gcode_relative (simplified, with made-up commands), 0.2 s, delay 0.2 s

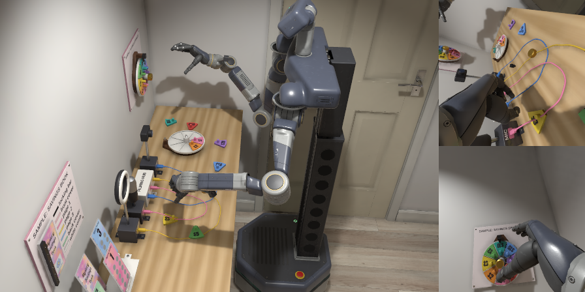R 543 -231 1210, 79 58 -20, 48 -38 79, 96, tips 15 -12 123, 21 106 124, 4 106 125, -13 107 122, -28 104 102. L 493 323 894, 42 0 -91, 1 100 0, 11, tips 15 -28 124, 16 -66 125, 6 -44 74, -10 -40 66, -21 -39 59. Base. Camera 242 1578 2148, 5 -79 -62, -100 -7 1

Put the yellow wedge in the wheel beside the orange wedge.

T1 G91 G1 X-0.5 Y-14.2 Z-39.8 A1.0 B12.6 C-4.7 S96.0
T2 G91 G1 X0.4 Y7.2 Z-10.5 A-0.2 B-1.0 C-4.4 S11.5
